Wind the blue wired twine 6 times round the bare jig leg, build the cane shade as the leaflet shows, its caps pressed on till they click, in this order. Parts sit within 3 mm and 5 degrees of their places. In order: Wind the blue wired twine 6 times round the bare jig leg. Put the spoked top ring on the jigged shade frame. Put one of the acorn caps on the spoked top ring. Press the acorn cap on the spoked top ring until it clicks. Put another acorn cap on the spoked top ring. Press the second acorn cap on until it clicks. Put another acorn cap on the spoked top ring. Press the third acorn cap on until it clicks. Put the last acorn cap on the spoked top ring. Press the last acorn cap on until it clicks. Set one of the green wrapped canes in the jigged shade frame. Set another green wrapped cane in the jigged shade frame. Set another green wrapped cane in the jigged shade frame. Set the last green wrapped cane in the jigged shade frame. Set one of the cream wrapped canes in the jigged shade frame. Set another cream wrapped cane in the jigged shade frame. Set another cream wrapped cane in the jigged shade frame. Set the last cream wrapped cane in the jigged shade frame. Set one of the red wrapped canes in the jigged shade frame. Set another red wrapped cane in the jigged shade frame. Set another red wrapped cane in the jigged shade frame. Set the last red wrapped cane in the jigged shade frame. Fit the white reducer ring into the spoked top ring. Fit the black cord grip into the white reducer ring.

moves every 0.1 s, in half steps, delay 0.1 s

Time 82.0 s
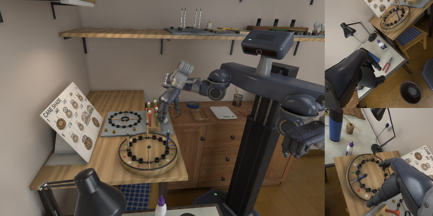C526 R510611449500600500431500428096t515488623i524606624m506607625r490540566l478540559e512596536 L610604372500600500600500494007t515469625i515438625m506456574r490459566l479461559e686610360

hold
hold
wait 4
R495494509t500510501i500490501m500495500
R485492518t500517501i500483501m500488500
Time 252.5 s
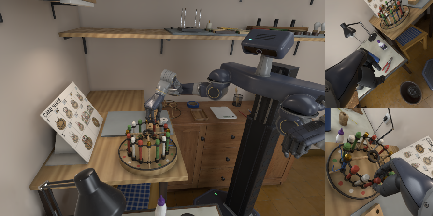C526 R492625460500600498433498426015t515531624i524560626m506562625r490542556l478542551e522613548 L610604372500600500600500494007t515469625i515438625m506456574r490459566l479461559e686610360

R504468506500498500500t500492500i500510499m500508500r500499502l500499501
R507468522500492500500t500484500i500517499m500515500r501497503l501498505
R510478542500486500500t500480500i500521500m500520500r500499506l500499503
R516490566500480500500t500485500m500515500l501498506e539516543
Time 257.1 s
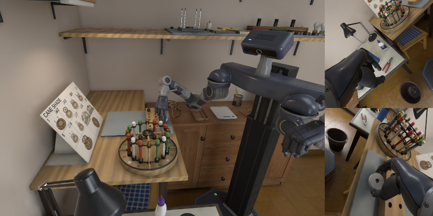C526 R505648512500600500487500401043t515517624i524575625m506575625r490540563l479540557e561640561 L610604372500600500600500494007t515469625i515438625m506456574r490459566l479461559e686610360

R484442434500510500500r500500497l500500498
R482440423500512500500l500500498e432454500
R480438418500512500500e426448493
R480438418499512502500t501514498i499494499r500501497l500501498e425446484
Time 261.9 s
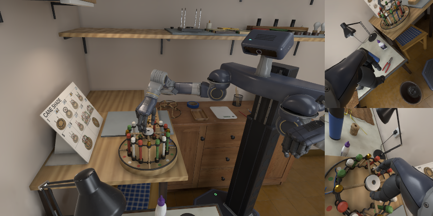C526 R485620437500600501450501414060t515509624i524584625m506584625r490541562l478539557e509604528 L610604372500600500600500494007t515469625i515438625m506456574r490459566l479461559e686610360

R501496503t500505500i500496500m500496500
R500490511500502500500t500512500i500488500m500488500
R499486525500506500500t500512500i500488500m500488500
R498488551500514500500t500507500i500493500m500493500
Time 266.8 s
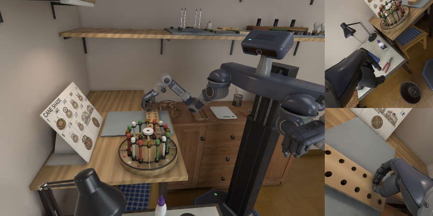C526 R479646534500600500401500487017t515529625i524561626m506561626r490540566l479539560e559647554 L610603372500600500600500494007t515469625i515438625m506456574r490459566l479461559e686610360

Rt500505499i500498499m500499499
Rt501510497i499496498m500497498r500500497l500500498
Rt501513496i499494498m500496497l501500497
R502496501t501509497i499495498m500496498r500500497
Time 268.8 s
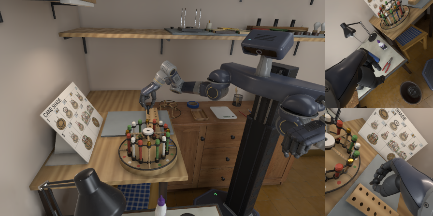C526 R482616481500600500404500471015t515531624i524560625m506560625r490543556l478542551e522605551 L610603372500600500600500494007t515469625i515438625m506456574r490459566l479461559e686610360

R508470405499492502500e450440439
R508476400497492501500e453460427
R508484400498492499500e456468417
R508492400500490500500e463476418
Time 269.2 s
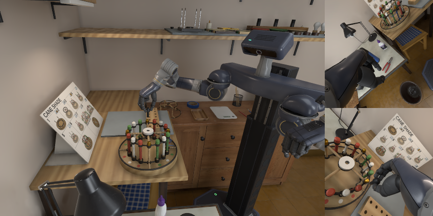C526 R483610458500600500406500466015t515531624i524560625m506560625r490543556l478542551e512594535 L610603372500600500600500494007t515469625i515438625m506456574r490459566l479461559e686610360

R507498408499490502500e471484423
R506500421499492502500e480486435
R505506446
R504510474
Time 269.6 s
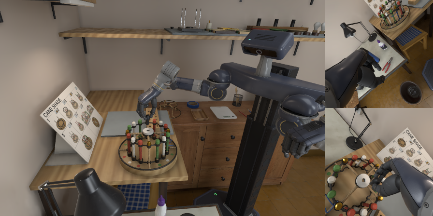C526 R484610439500600501408500460015t515531624i524560625m506560625r490543556l478542551e507591521 L610604372500600500600500494007t515469625i515438625m506456574r490459566l479461559e686610360

R503508493
hold
hold
hold
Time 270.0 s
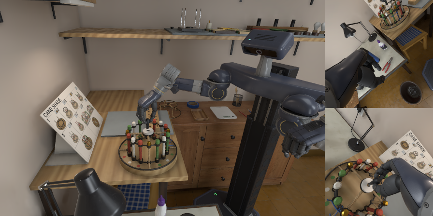C526 R484611437500600500408500460015t515531624i524560625m506560625r490543556l478542551e507591520 L610604372500600500600500494007t515469625i515438625m506456574r490459566l479461559e687610360

hold
hold
hold
R500498504
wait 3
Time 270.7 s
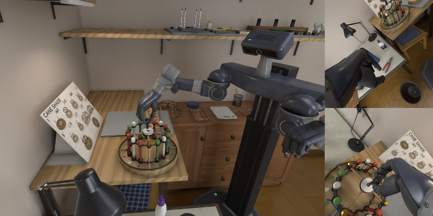C526 R484611437500600500408500460015t515531624i524560625m506560625r490543556l478542551e507591520 L610604372500600500600500494007t515469625i515438625m506456574r490459566l479461559e686610360

R504506501
R506512502499498502500
R506514502
R504514501499500502500
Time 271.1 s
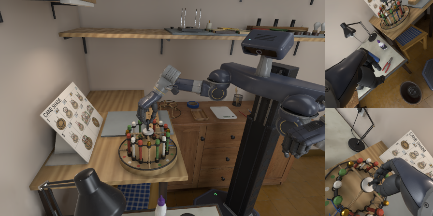C526 R485613437499600500409499459015t515531624i524560625m506560625r490543556l478542551e507593521 L610604372500600500600500494007t515469625i515438625m506456574r490459566l479461559e686610360

R502514501
R501516503
R501522503
R501526503
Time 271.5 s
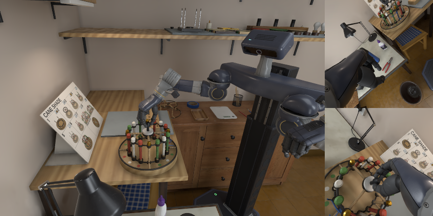C526 R485618437498600500409499459015t515531624i524560625m506560625r490543556l478542551e507596521 L610604372500600500600500494007t515469625i515438625m506456574r490459566l479461559e686610360

R501526503
R501524503
R504516501
hold
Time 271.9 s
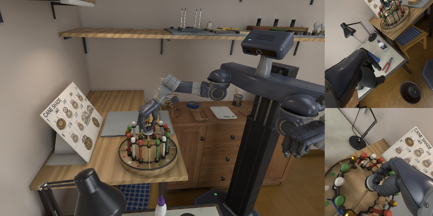C526 R485622437498600500409498459014t515531624i524560625m506560625r490543556l478542551e507599522 L610604372500600500600500494007t515469625i515438625m506456574r490459566l479461559e686610360

hold
hold
R501502503t500506499i499496499m500497499
R501500503t501500500i500500501m500499500
Rt500498500i500502500m500502500e500492504
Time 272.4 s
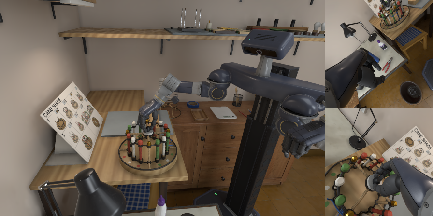C526 R485622437498600500409498459016t515531625i524561626m506561626r490543556l478542551e507599522 L610604372500600500600500494007t515469625i515438625m506456574r490459566l479461559e686610360

R501496503t500497500i500503500m500503500
R501476503t500496499i500504499m500504499
R504452501t500493500i500509500m500508500r500499502l500499501
R511446506500498500500t500491500i500511500m500511500r500497503l501498505
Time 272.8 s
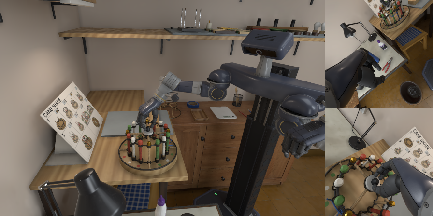C526 R485617437498600500409499459024t515526624i524566626m506566625r490542556l478542551e507595521 L610604372500600500600500494007t515469625i515438625m506456574r490459566l479461559e686610360

R517450511500496500500r500498506l500499503
R537464520500492500500m501505500r500499504l501498506
R559478531500486500500r500500503e508492524
R574484541501480498500r500500502e512494541
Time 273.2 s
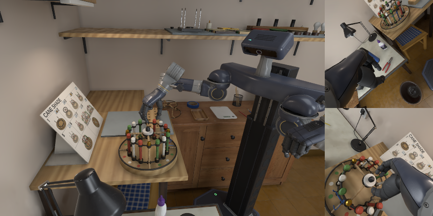C526 R493609441498600500412498453040t515519624i524574626m506574626r490540562l479539557e508592524 L610604372500600500600500494007t515469625i515438625m506456574r490459566l479461559e686610360

R585484547501478498500r500500502l500500502e519482556
R591484549501478498500r500500502e525472559
R592486550501476498500r500500502e525482552
R593486548501476498500r500500502e519496539
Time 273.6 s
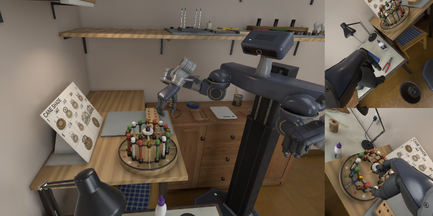C526 R512606451498600500421499439041t515519624i524575626m507575626r490540564l478539559e513588536 L610604372500600500600500494007t515469625i515438625m506456574r490459566l479461559e686610360

R587486546501478498500e514504526
R571488538501482498500e509504516
R551492528501486496500e504506512
R529496515
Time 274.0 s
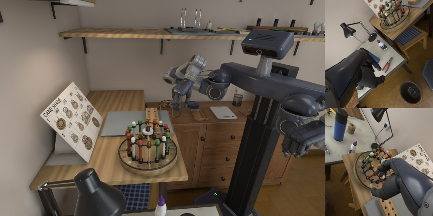C526 R528603459499600500430499429041t515519624i524575626m507575626r490540566l478539559e515588540 L610604372500600500600500494007t515469625i515438625m506456574r490459566l479461559e686610360

R511498506501498498500
hold
hold
hold
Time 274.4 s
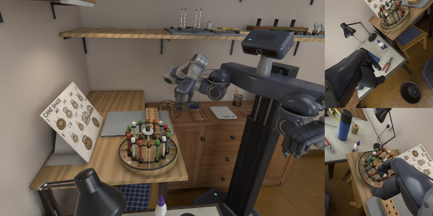C526 R529603459500600500431500428041t515519624i524575626m507575626r490540566l478539559e515588541 L610604372500600500600500494007t515469625i515438625m506456574r490459566l479461559e686610360

hold
hold
hold
hold
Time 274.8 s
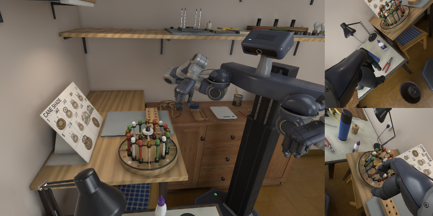C526 R529603459500600500431500428041t515519624i524575626m507575626r490540566l478539559e515588540 L610604372500600500600500494007t515469625i515438625m506456574r490459566l479461559e686610360

R502500501
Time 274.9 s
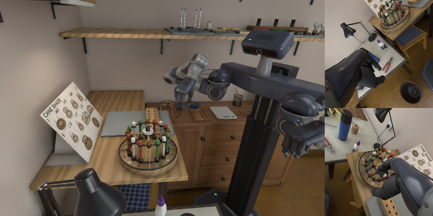C526 R529603459500600500431500428041t515519624i524575626m507575626r490540566l478539559e515588540 L610604372500600500600500494007t515469625i515438625m506456574r490459566l479461559e686610360

done
